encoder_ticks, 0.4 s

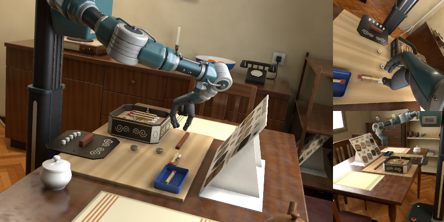R joints 70 29 -87 66 108 -98 -125, 504 -114 911, -1 2 -100, -95 31 1, 20, tips 15 30 125, 24 64 125, 7 64 126, -10 41 66, -21 39 59. Torso joints 787. Base. Camera 747 -1340 1321, -23 93 -28, 95 27 13
2846,2374,1058,2799,3272,931,621,20,15,30,125,24,64,125,7,64,126,-10,41,66,-21,39,59,787,0,0,2048

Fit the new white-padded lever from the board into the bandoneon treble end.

2792,2253,1005,2662,3165,924,415,20,15,29,125,24,64,125,7,64,126,-10,41,66,-21,39,60,787,0,0,2048
